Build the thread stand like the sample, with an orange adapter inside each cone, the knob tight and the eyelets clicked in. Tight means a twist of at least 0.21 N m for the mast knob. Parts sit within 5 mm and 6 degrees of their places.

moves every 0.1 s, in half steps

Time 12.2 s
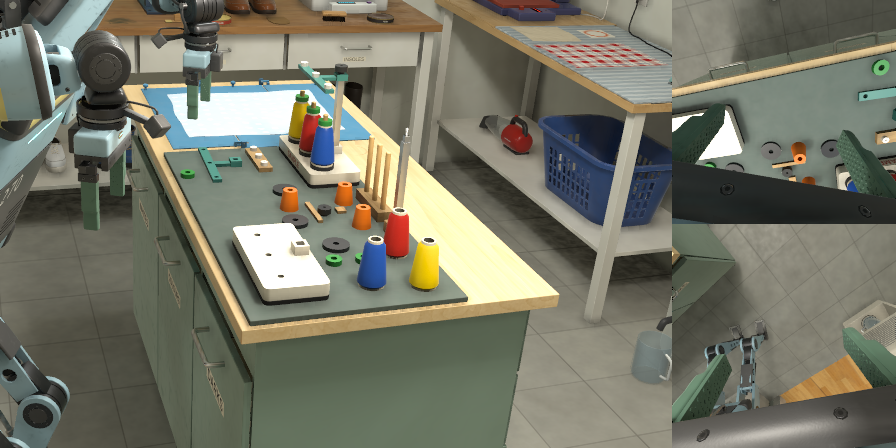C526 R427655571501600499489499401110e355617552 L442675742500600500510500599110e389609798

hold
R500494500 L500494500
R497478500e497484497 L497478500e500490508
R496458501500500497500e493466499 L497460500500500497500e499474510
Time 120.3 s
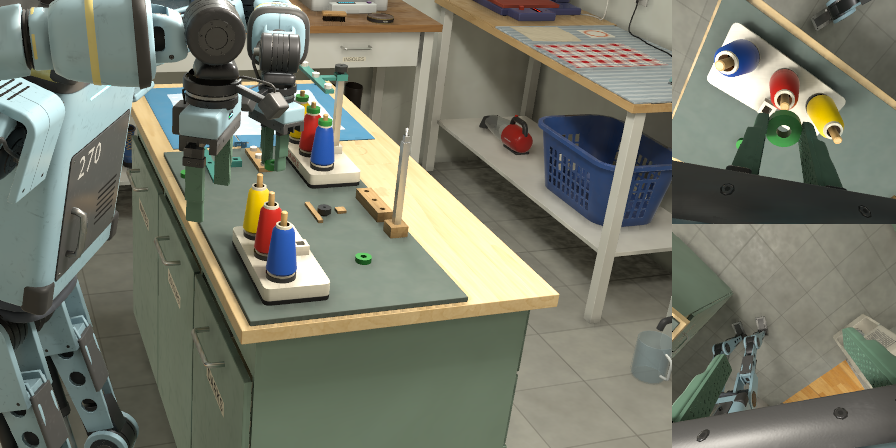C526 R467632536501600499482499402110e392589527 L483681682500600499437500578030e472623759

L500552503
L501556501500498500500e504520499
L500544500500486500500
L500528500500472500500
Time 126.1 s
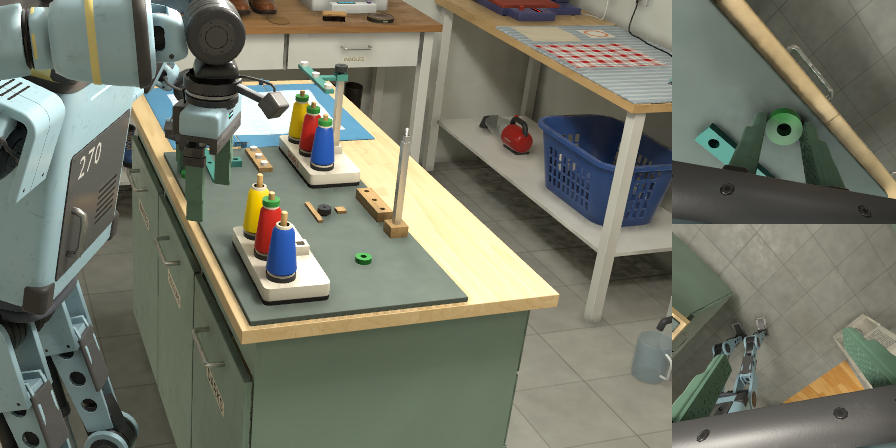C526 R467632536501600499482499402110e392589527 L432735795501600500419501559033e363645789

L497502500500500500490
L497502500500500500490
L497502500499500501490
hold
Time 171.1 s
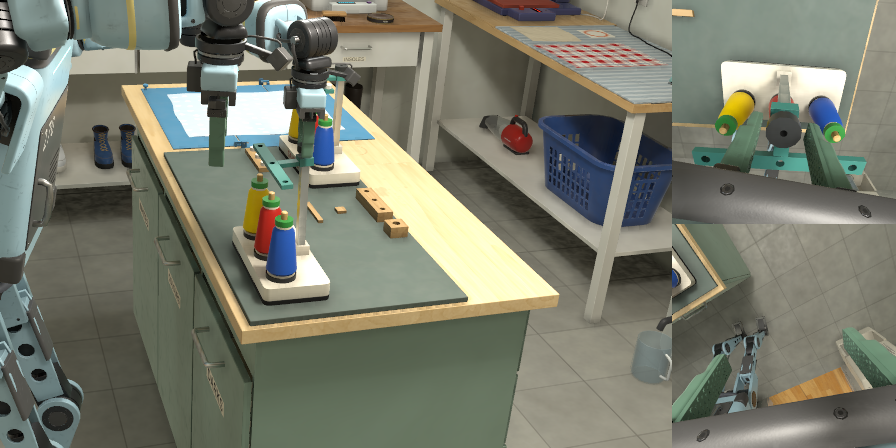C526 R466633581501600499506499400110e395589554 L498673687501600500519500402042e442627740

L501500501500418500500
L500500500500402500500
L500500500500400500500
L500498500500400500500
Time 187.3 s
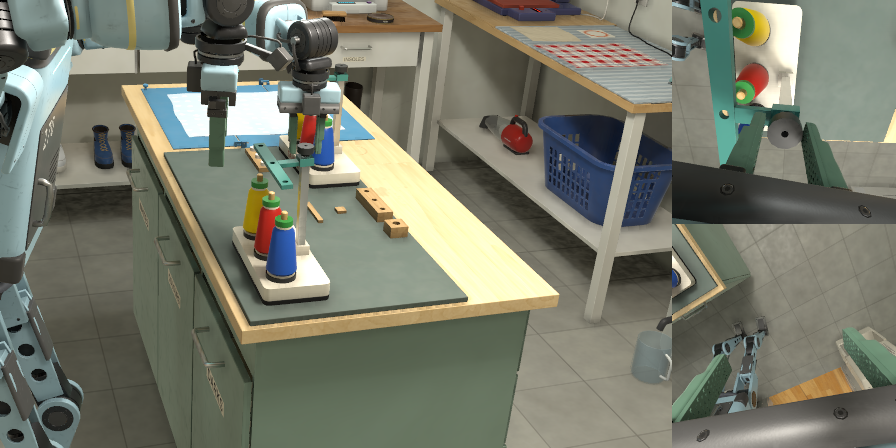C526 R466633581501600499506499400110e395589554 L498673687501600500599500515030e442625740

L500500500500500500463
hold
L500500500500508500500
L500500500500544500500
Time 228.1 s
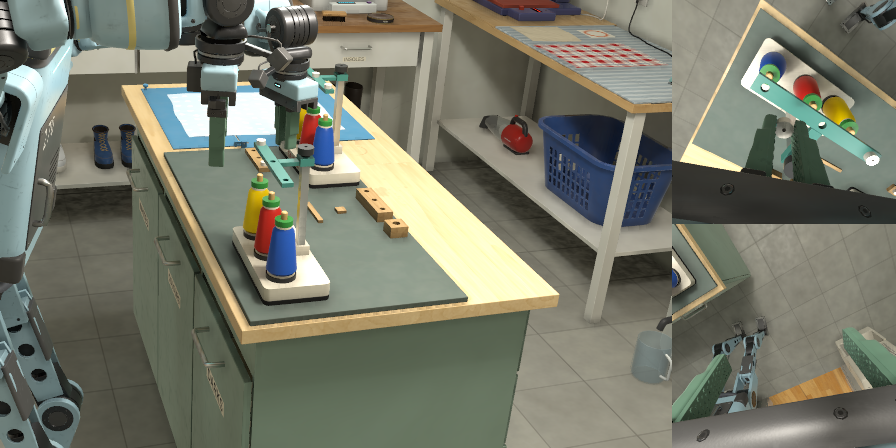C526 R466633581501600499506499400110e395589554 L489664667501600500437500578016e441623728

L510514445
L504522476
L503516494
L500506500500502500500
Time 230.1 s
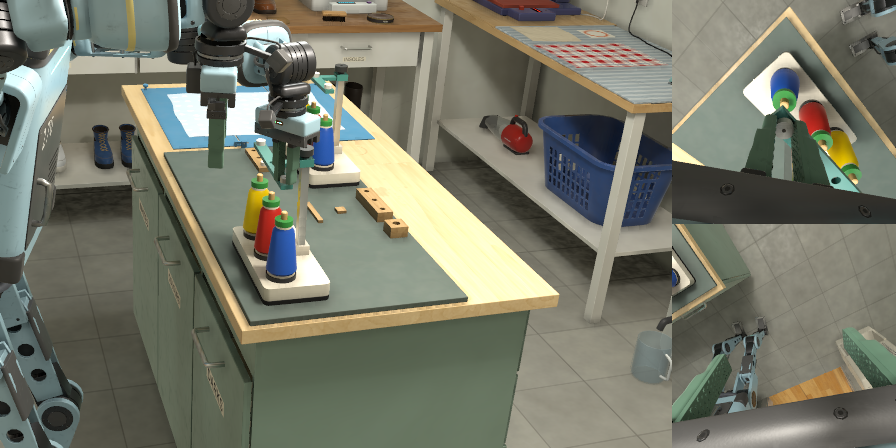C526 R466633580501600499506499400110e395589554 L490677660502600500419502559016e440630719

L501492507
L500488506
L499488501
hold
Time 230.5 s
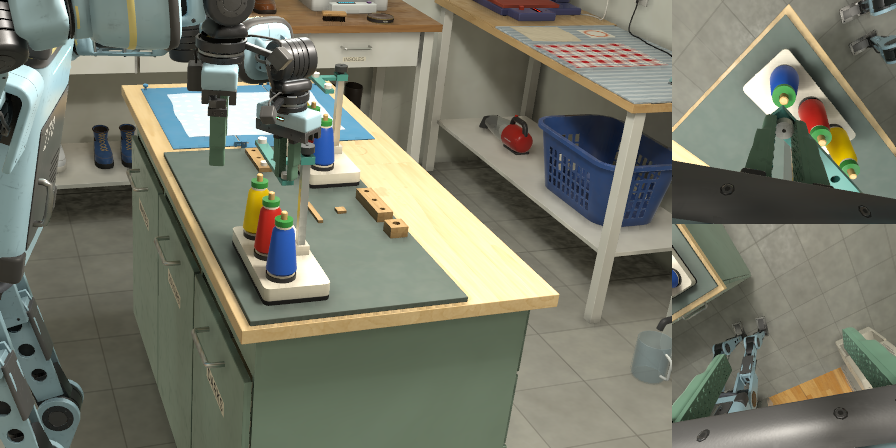C526 R466632581501600499506499400110e395589554 L490675661502600500419502559016e440629720

hold
L500500500500500500500
hold
hold
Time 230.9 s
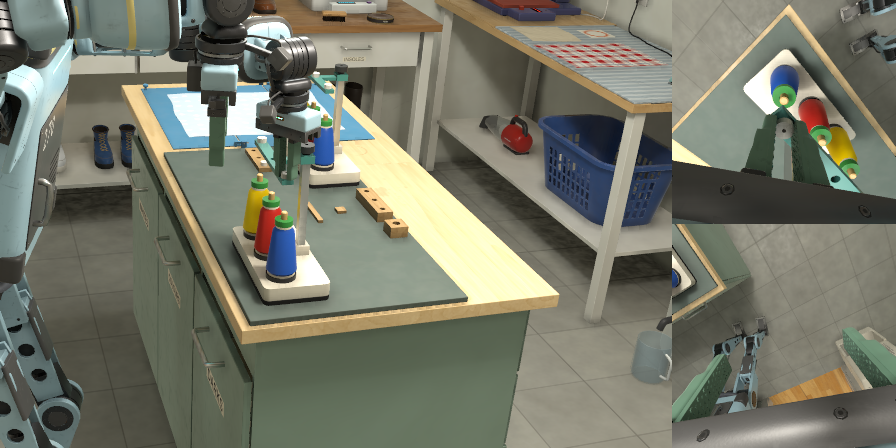C526 R466632581501600499506499400110e394589554 L490675661502600500419502559016e440629720

L499504499
L500508500500500500517
L500508500
hold
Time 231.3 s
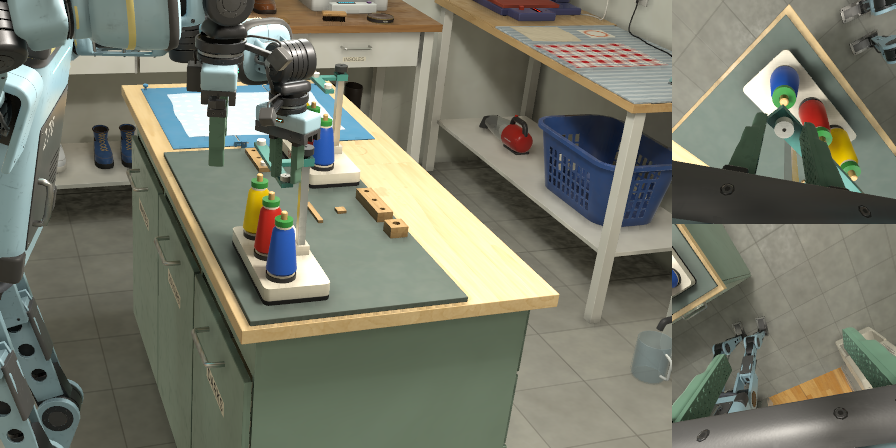C526 R466632581501600499506499400110e394589554 L490676661503600500419502559034e440630720

hold
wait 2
L500480500
L500456506
L497436525
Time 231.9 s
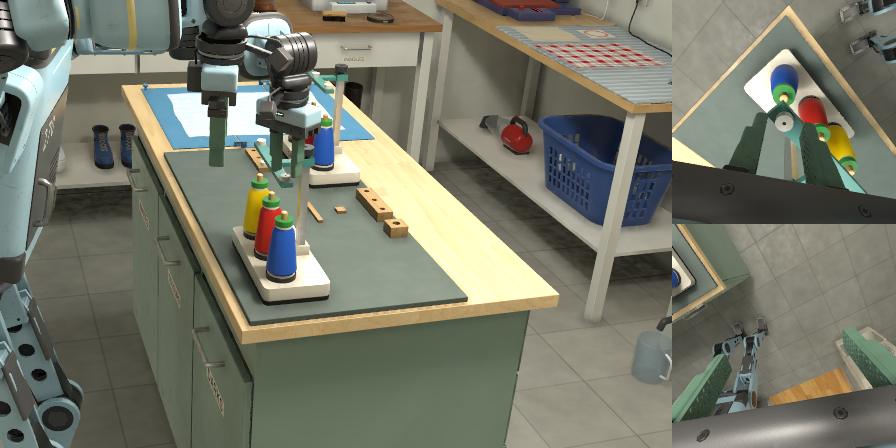C526 R466633581501600499506499400110e394589554 L490672661502600500419502559033e440627720

L496432552500502500503
L492454582
L489482602499502501500
L489506610499504501500
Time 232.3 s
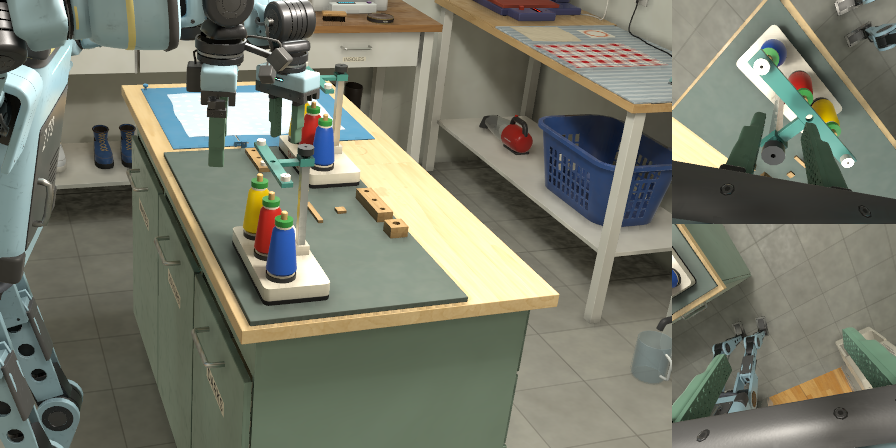C526 R466633581501600499506499400110e395589554 L489662677503600500420502560036e441623738

L489518610
L489528608501504501500
L488534606501504501500
L488538603501506501500
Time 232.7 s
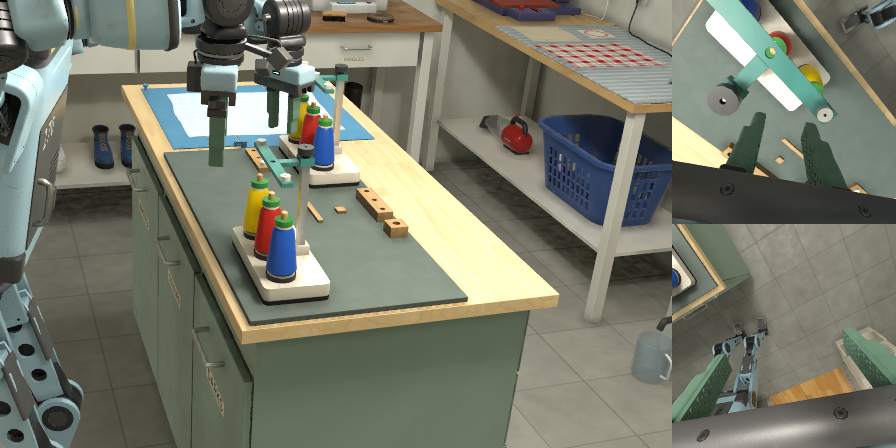C526 R466633581501600499506499400110e394589554 L487666698503600500422502563036e439627762

L489540605501506501500
L489544605500506503500
L488546603499506501500
L489546602500506500500e458520577
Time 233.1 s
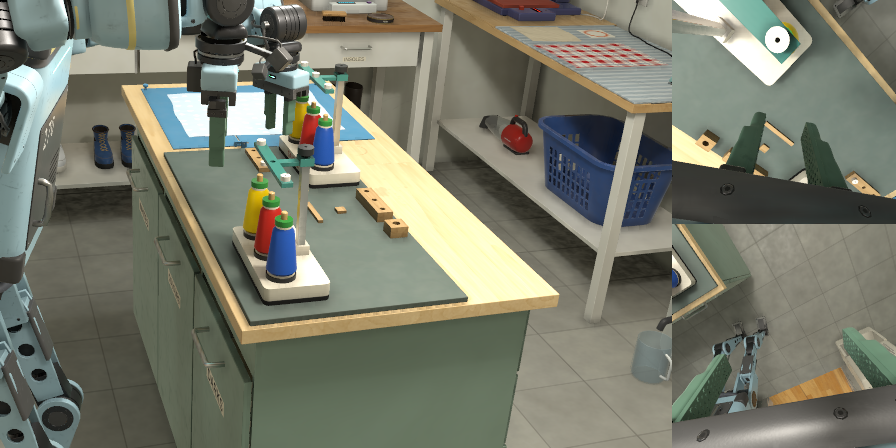C526 R466633581501600499506499400110e394589554 L484677724502600499425502566036e432633781

L488546600501508501500
L489548599501508501500
L489550599500506500500
L489550602500506500500
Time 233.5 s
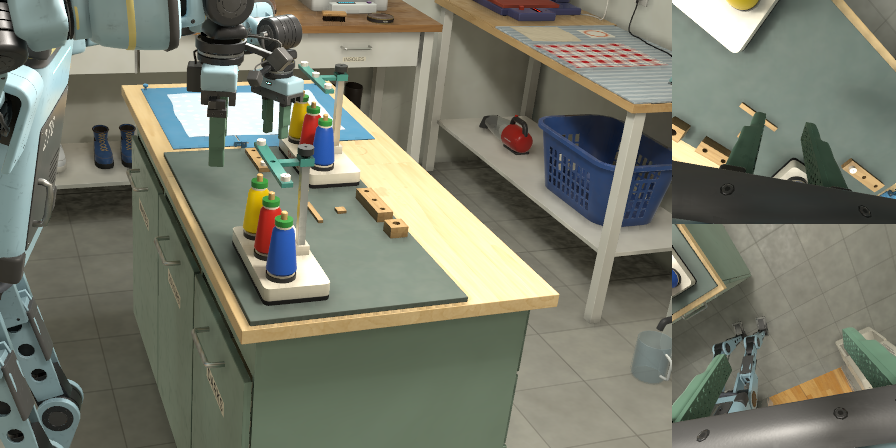C526 R466633581501600499506499400110e394589554 L482687746502600500429501570036e422638795

L489550602501508501500
L488550600500508503500
L488550598
L491550600500504500500
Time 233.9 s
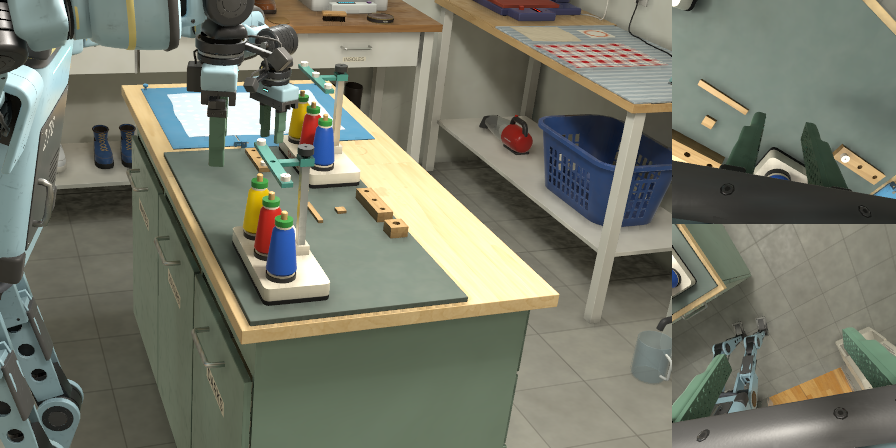C526 R466633581501600499506499400110e394589554 L480698767501600499432501574036e412643805

L488552600500506500500
L488550600501506501500
L489550599e469508520
L491552598501504499500e473508516
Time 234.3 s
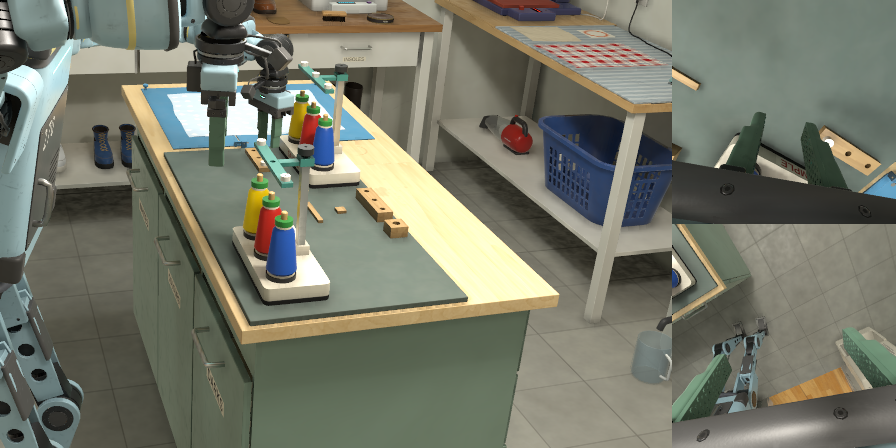C526 R466633581501600499506499400110e395589554 L478709789500600500435500576036e404646811

L489552599
L489548593500502500500
L489548582
L492538559500502500500
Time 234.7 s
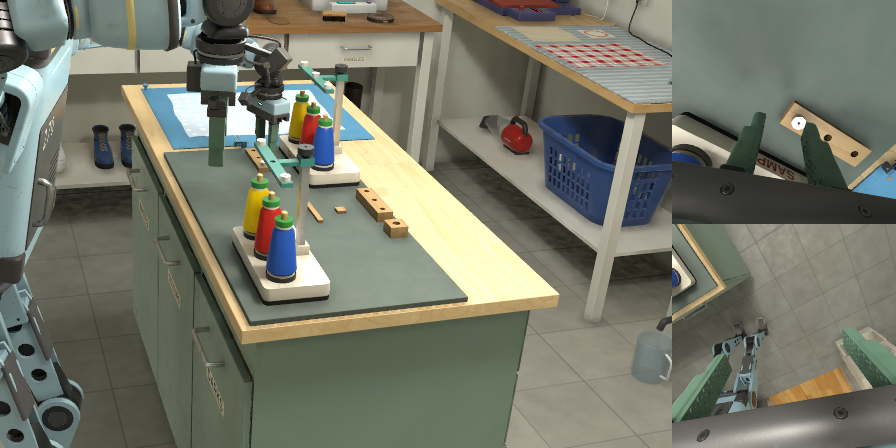C526 R466633581501600499506499400110e395589554 L476720809500600499437501577036e401649812

L496524535
L499510516
hold
hold
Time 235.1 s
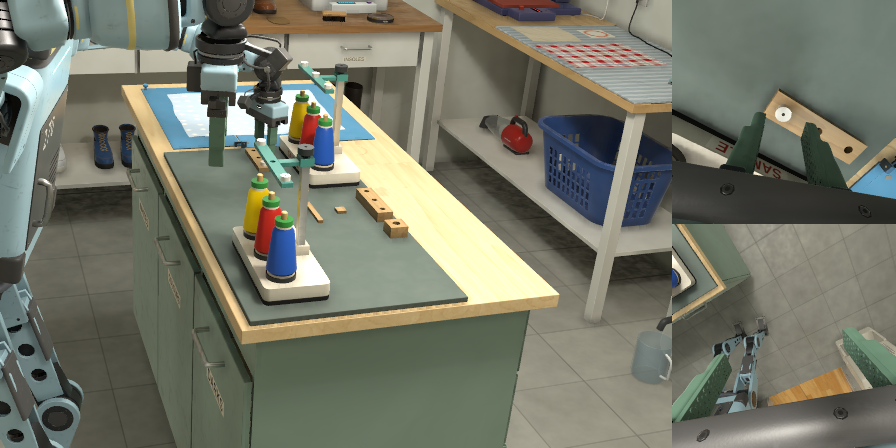C526 R466633581501600499506499400110e394589554 L476723814500600499437501578036e400650812

hold
hold
L500520500
L501538499
L499540499
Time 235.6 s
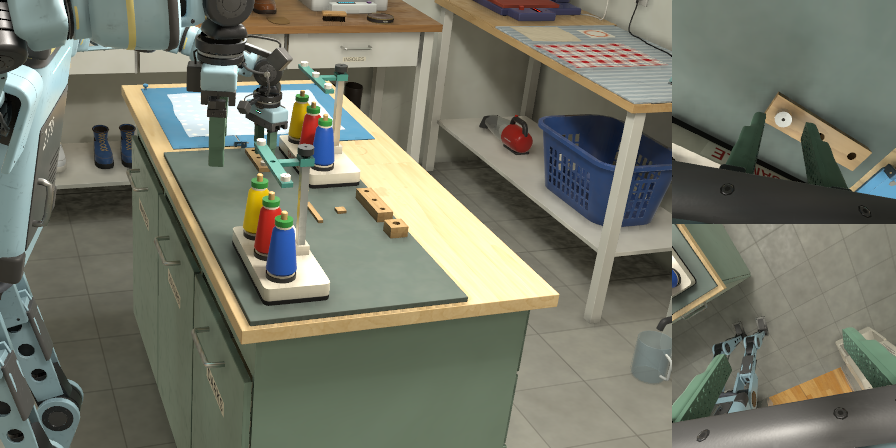C526 R466633581501600499506499400110e395589554 L476728814500600499437501578036e401652812

L501530499500500500464
L500518500
L500508500
hold
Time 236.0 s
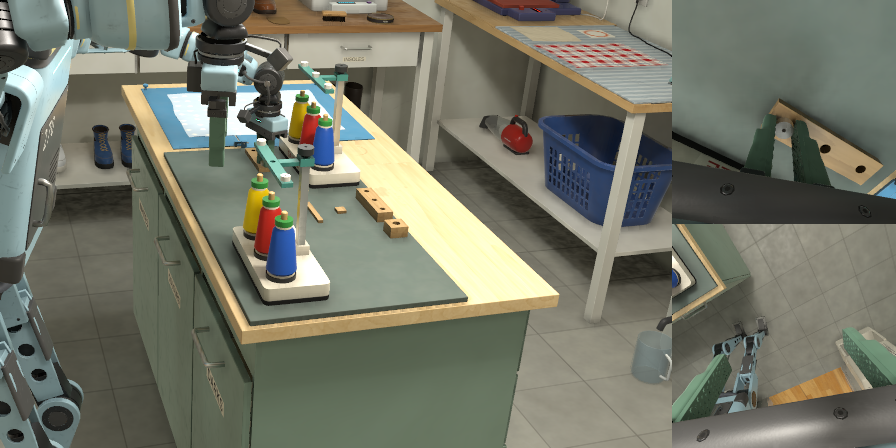C526 R466633581501600499506499400110e395589554 L476732814500600499437501578017e402654811

hold
hold
hold
L500482500
L500460497
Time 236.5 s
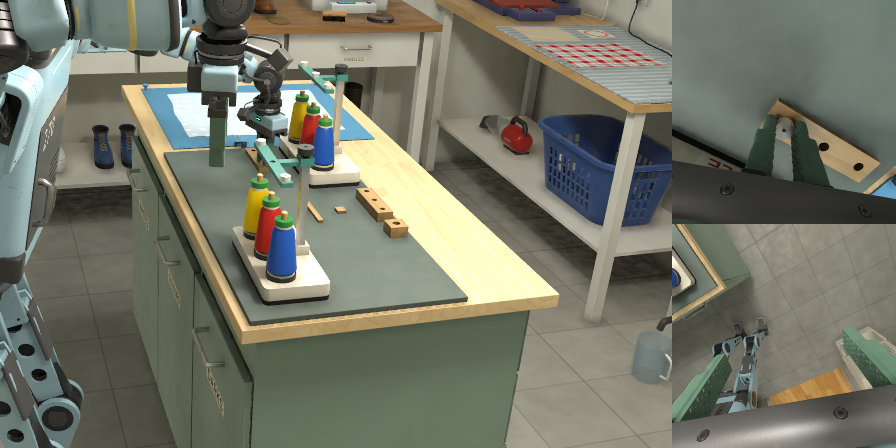C526 R466633581501600499506499400110e395589554 L476729814500600499437501578016e402653811

L503432477
L504420456
L505420435
L507428422500500500500
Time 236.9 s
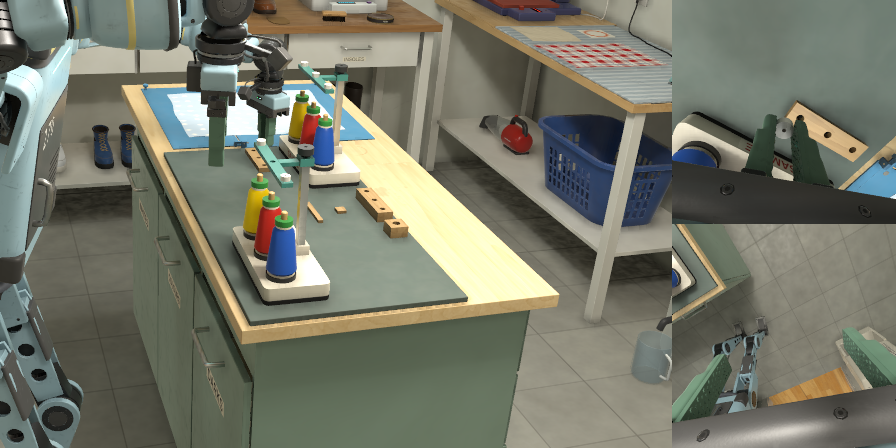C526 R466633581501600499506499400110e394589554 L476713803501600500437501578016e400648813

L508438415e514474494
L508444409
L508448407
L508450404
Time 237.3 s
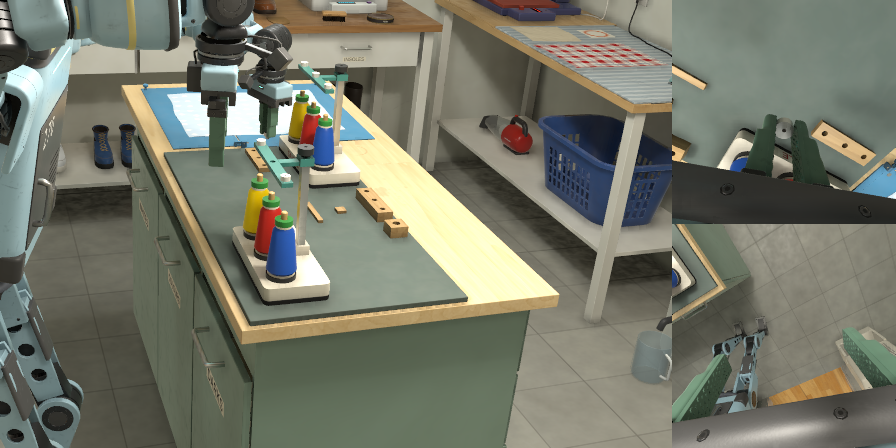C526 R466633581501600499506499400110e395589554 L477701784501600500437500578016e404643811

L507452405
L508454404
L508456404499500499500
L508458404e542478466
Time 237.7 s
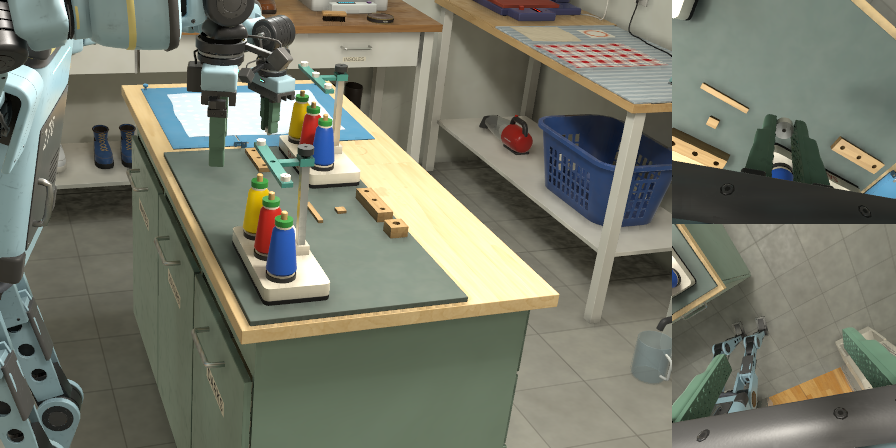C526 R466633581501600499506499400110e395589554 L479692765501600500437501578016e412640805

L508458401
L508460401
L508464401500500500500
L508462401
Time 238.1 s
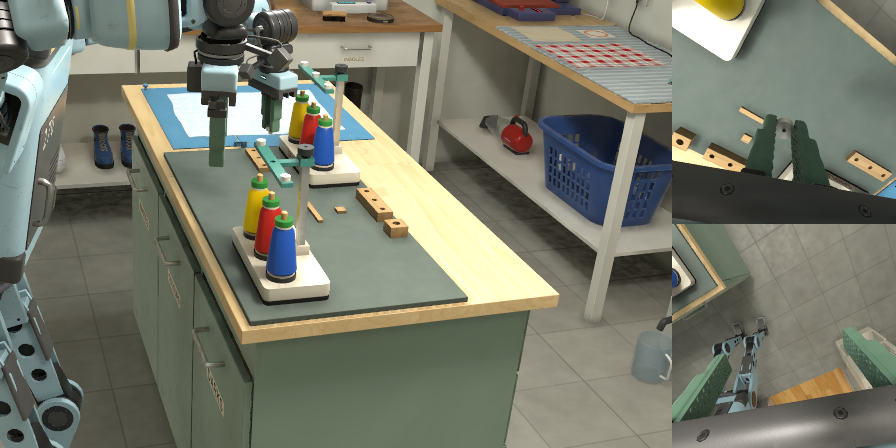C526 R466633581501600499506499400110e395589554 L480682741501600500437501578016e422636795

L508460401
L508462401
L507464400499500499500
L507464400e539472429
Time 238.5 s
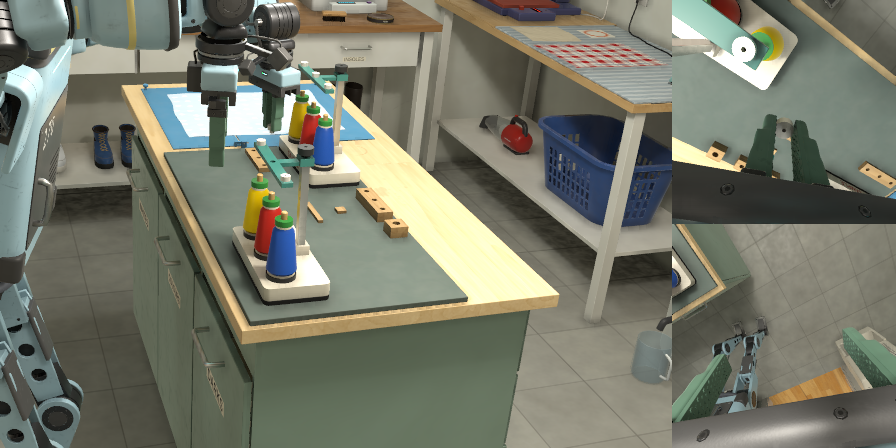C526 R466633581501600499506499400110e395589554 L481674719501600500437501578016e432632781

L507466400
L507466400
L508468398
L508472401
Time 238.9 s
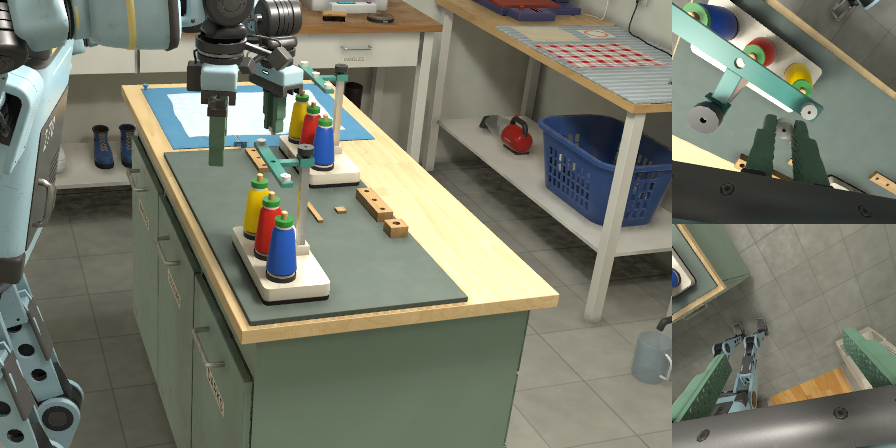C526 R466632581501600499506499400110e395589554 L482667700501600500437501578016e439626763

L507482408
L505490421
L504506448
L503516475
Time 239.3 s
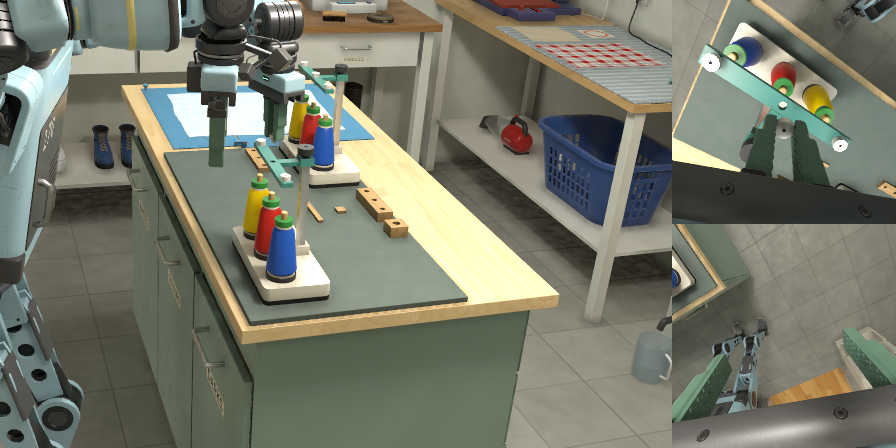C526 R466633580501600499506499400110e395589554 L483666683502600500437501578016e442625747

hold
L500504500
hold
L500500500
L500504500
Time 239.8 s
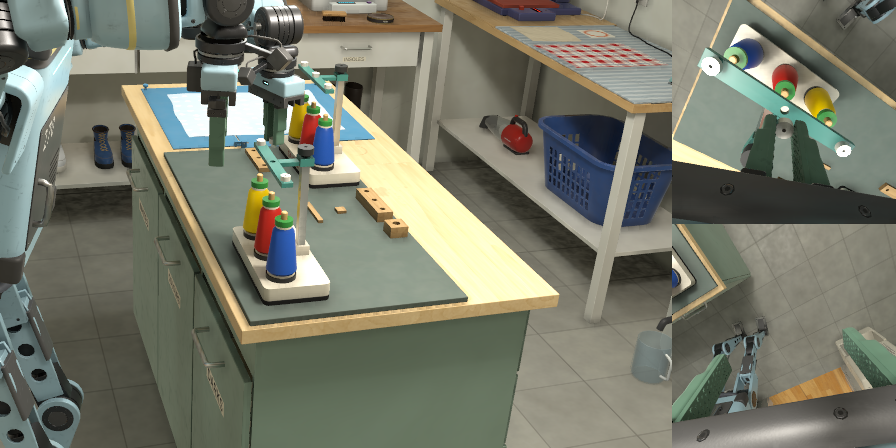C526 R466633581501600499506499400110e395589554 L483667682502600499437501578016e442625747

L500518500
L499532501501498501500
L500536500501486501500
L500530500500472500500
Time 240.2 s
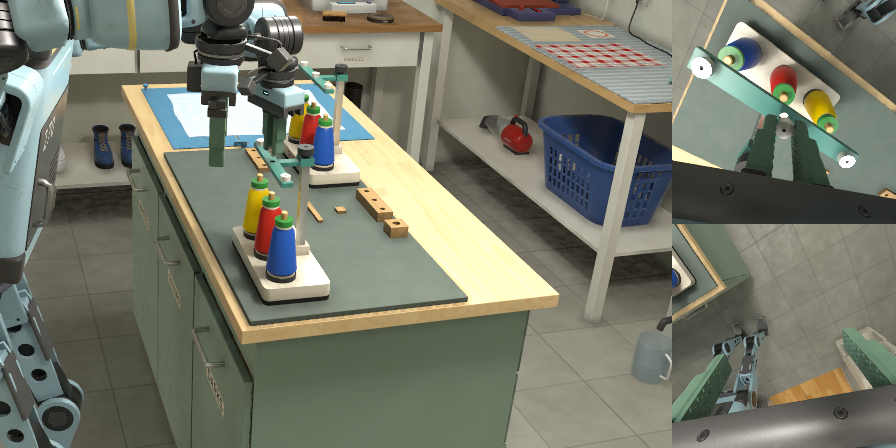C526 R466633581501600499506499400110e395589554 L483673682501600500434501575016e442628747

L500524500500466500500
L500520500500468500500
L500518500500480500500
L500518500
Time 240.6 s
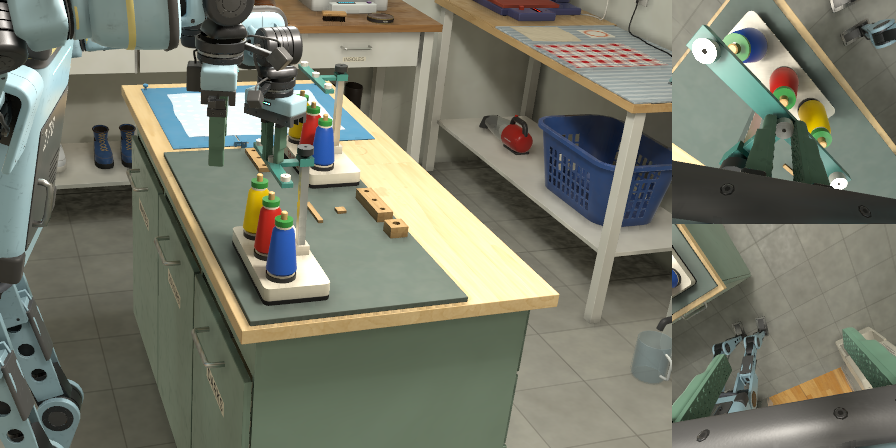C526 R466632581501600499506499400110e394589554 L483676682501600500419501559016e443630747

L501526501
L501532501
L501532501
L503528503
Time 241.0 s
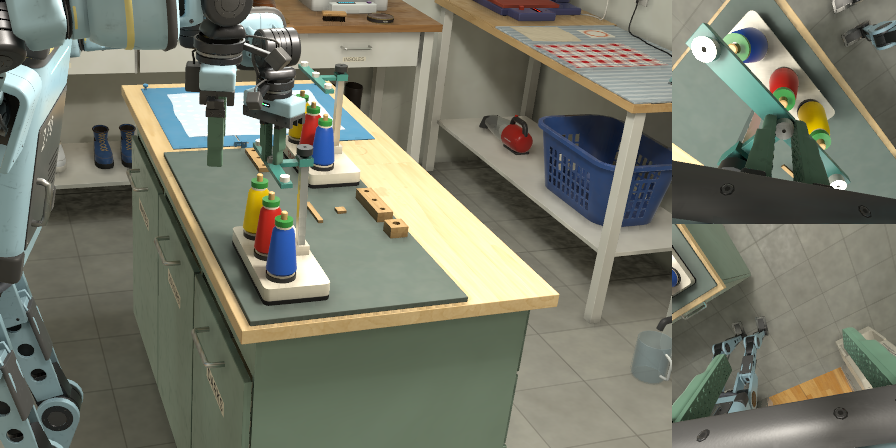C526 R465633581501600499506499400110e395589554 L483677682502600500419501559016e442630747

L503518503
L503506503
L501496501
L501492501
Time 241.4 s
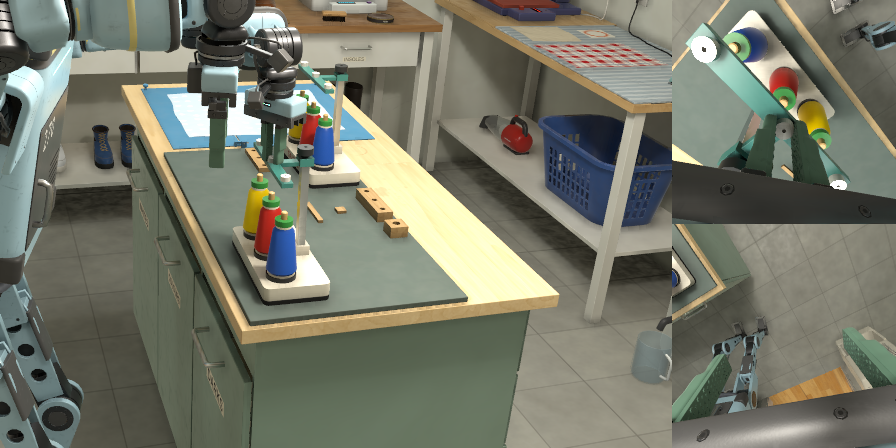C526 R466633581501600499506499400110e395589554 L483677682501600500419501559016e443630748

L500490500
hold
hold
hold
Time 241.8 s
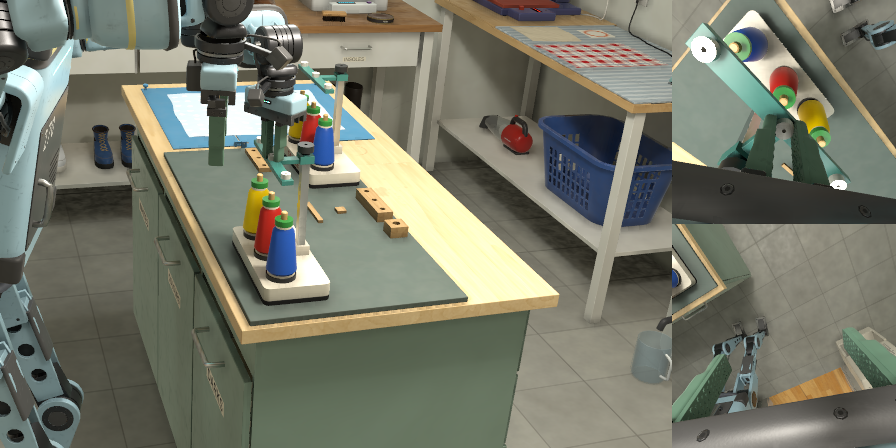C526 R466632581501600499506499400110e394589554 L483675682501600500419501559016e443630747

L500506500
L500510500500500500517
hold
hold
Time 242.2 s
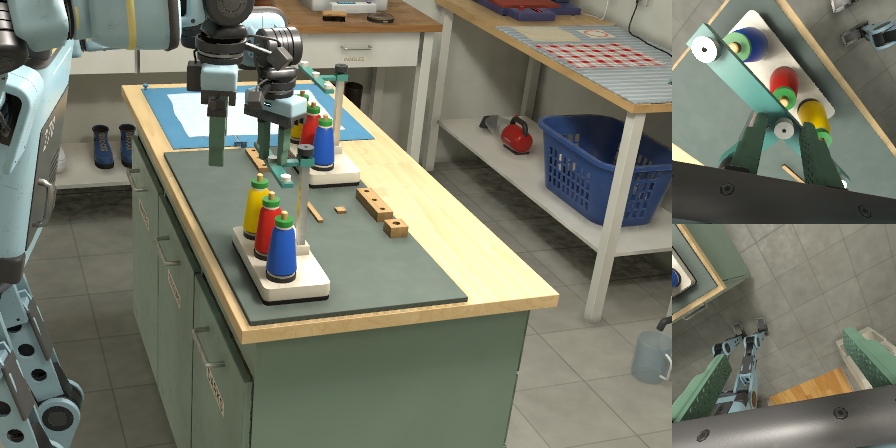C526 R466632581501600499506499400110e394589554 L483677682501600500419501559033e443630747

hold
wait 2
L499488501
L496470501
L480450509
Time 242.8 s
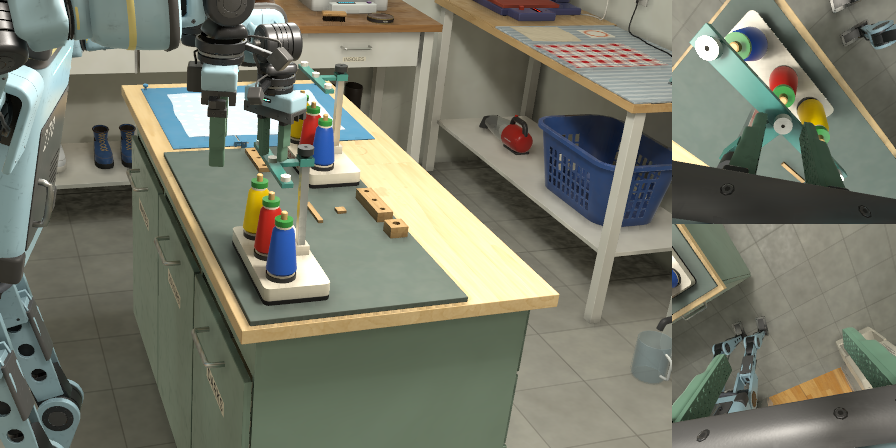C526 R466633581501600499506499400110e395589554 L483674683501600500419501559033e442629748

L463438517500500500537
L449434523
L442436527
L444444526e480458540
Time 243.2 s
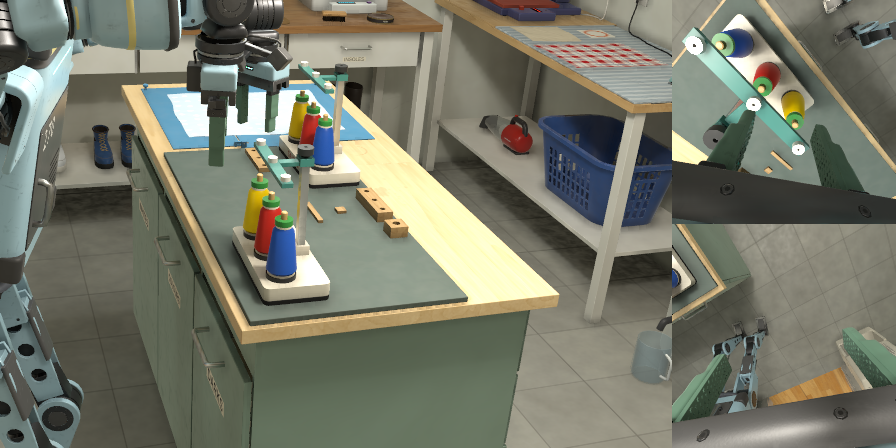C526 R466632581501600499506499400110e395589554 L473660687502600500419501559063e440622755

L451452521e478448534
L463472517e482462524
L475490511
hold
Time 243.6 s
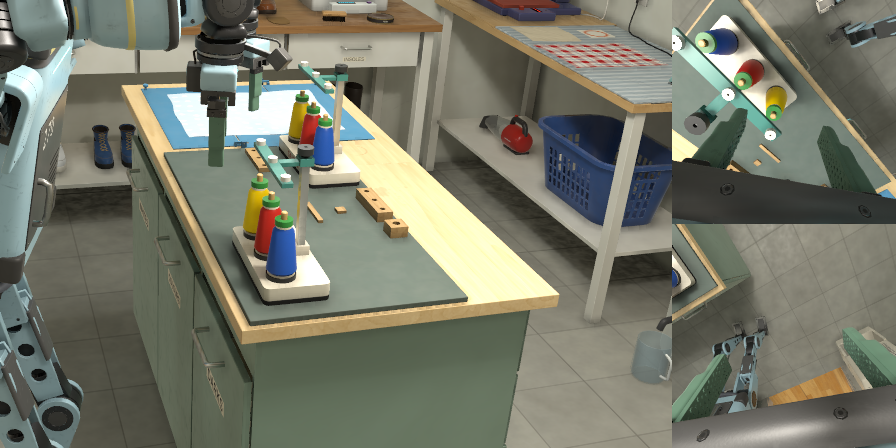C526 R466632581501600499506499400110e394589554 L464653691502600500419501559070e436614761

L499502501
hold
hold
hold
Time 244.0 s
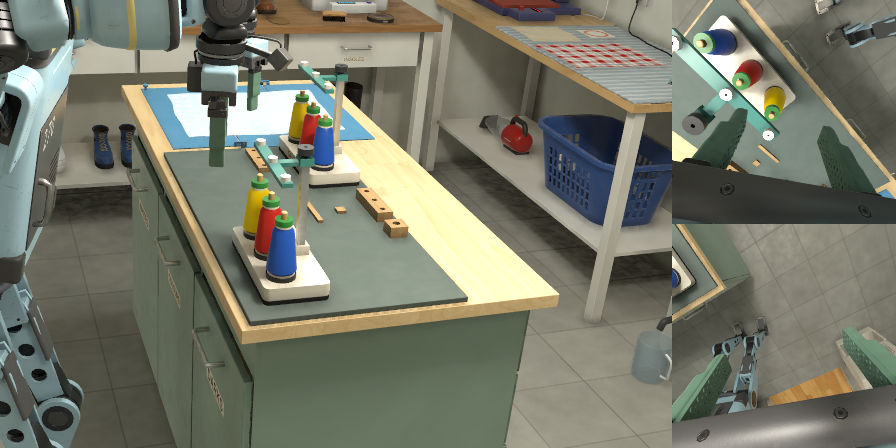C526 R466633581501600499506499400110e395589554 L464653691501600500419501559070e436614762

hold
L500500500
hold
hold
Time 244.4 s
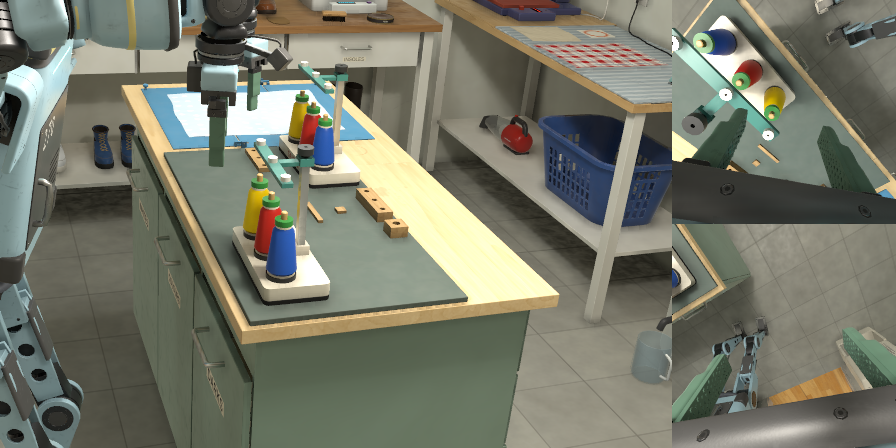C526 R466633581501600499506499400110e395589554 L464653691501600500419501559070e436614761

hold
hold
hold
hold
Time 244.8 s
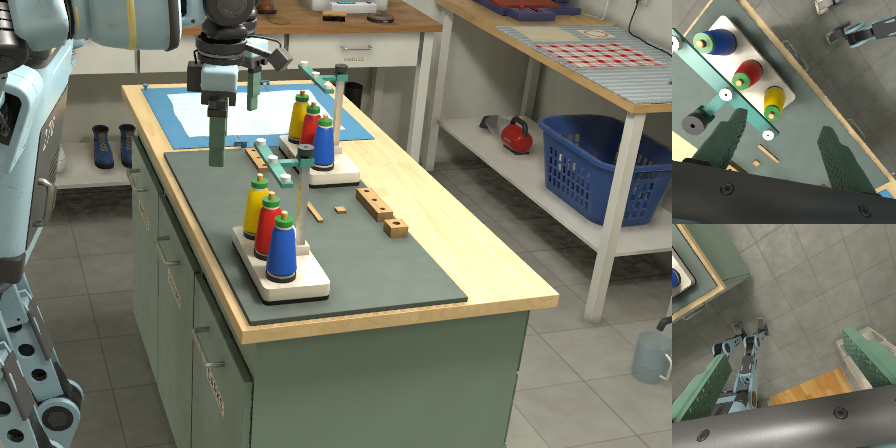C526 R466633581501600499506499400110e395589554 L464653691501600500419501559070e436614761

done
